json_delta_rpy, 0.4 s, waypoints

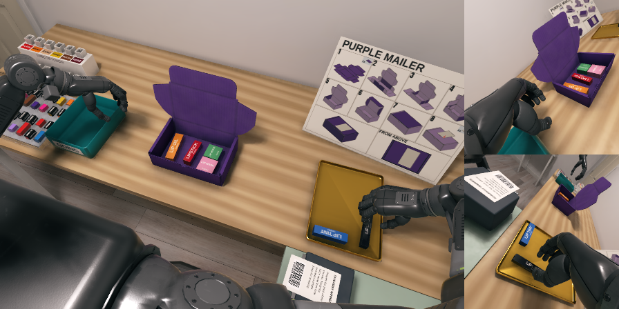R 386 -510 68, 0 0 -100, 5 100 0, 26, tips 15 26 125, 21 67 125, 4 67 125, -13 68 122, -28 70 110. L 428 232 144, 0 -28 -96, -86 49 -14, 36, tips 15 -21 124, 21 -72 125, 4 -72 125, -12 -73 122, -28 -75 109. Base. Camera 9 -253 754, 54 18 -83, 33 -94 2

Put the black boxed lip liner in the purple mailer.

{"right": {"position": {"x": -0.8, "y": 0.5, "z": -48.8}, "grip": 0.26, "thumb": {"thumb_x": -0.6, "thumb_y": 0.4, "thumb_z": -0.8}, "index": {"index_x": 0.0, "index_y": 0.1, "index_z": 0.0}, "middle": {"middle_x": 0.0, "middle_y": 0.1, "middle_z": 0.0}, "little": {"little_x": 0.1, "little_y": -0.1, "little_z": 0.0}}, "left": {"position": {"x": 0.0, "y": 0.1, "z": 0.0}, "rotation": {"roll": -0.1, "pitch": 0.0, "yaw": 0.0}, "thumb": {"thumb_x": 0.4, "thumb_y": 0.2, "thumb_z": -0.5}, "index": {"index_x": 0.0, "index_y": -0.2, "index_z": 0.0}, "middle": {"middle_x": 0.0, "middle_y": -0.2, "middle_z": 0.1}, "ring": {"ring_x": 0.0, "ring_y": 0.1, "ring_z": 0.0}, "little": {"little_x": 0.0, "little_y": 0.2, "little_z": 0.0}}}
